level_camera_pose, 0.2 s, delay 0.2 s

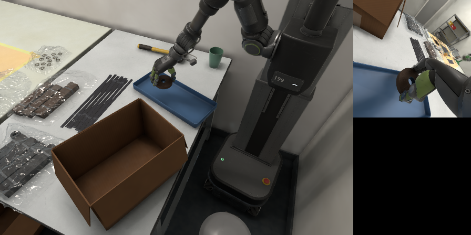R -44 688 819, 1 100 7, -96 3 -28, 72, tips 17 5 114, 25 93 112, 6 93 114, -12 87 111, -29 87 96. Camera 797, 2 75 66, 100 -2 0
R489672455501600507404503472072t500500500i500500500m500500500r500500500l500500500

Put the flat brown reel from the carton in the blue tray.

R492689462501600507402502481056t502529498i499489502m500487500
